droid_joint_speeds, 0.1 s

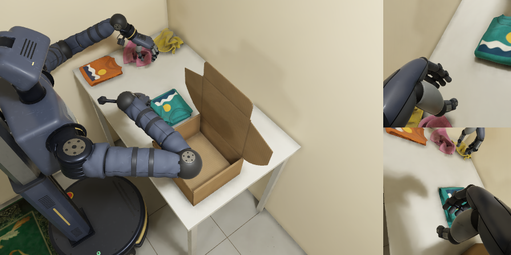R joints 82 39 -84 140 56 -73 55, 359 -21 931, 0 0 -100, 66 75 0, 35, tips 15 22 124, 21 72 126, 4 72 125, -13 73 122, -28 75 109. L joints 45 48 -30 103 65 -80 -2, 567 250 922, 0 0 -100, -82 58 0, 35, tips 15 -22 124, 21 -72 125, 4 -72 125, -13 -73 122, -28 -74 109. Torso joints 635. Base. Camera 79 -804 1933, 34 48 -81, 81 -58 0

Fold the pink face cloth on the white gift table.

[0.00, 0.00, 0.00, 0.01, 0.00, 0.00, 0.00, 0.64, 0.000, 0.000, 0.000, 0.000, 0.000, 0.000, 0.000, 0.000, 0.000, 0.000, 0.000, 0.000, 0.000, 0.000, 0.000, -0.07, 0.06, 0.05, 0.05, -0.05, 0.06, 0.10, 0.64, -0.001, -0.024, 0.000, 0.000, 0.000, 0.000, 0.000, 0.000, 0.000, 0.000, 0.015, 0.000, 0.000, 0.016, 0.000, 0.000, 0.000, 0.000, 0.00]
